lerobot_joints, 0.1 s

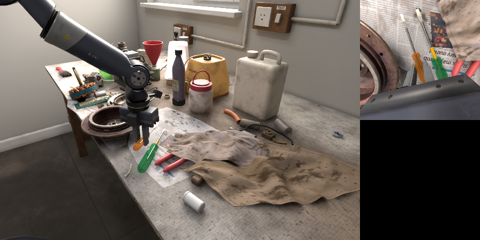R joints 12 65 63 0 52 134, 613 -117 29, 0 0 -100, 55 -83 0, 19. Torso joints 505. Base. Camera 356 -702 461, 50 71 -49, 82 -57 0
{"j1.pos": 12.0, "j2.pos": 64.8, "j3.pos": 62.8, "j4.pos": 0.2, "j5.pos": 52.2, "j6.pos": 134.2, "grip.pos": 17, "t1.pos": 505.0, "forward.pos": 0.0, "left.pos": 0.0, "turn_left.pos": 0.0}

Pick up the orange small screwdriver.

{"j1.pos": 12.1, "j2.pos": 61.0, "j3.pos": 63.5, "j4.pos": 0.2, "j5.pos": 55.5, "j6.pos": 134.1, "grip.pos": 0, "t1.pos": 505.1, "forward.pos": 0.2, "left.pos": 0.0, "turn_left.pos": 0.0}
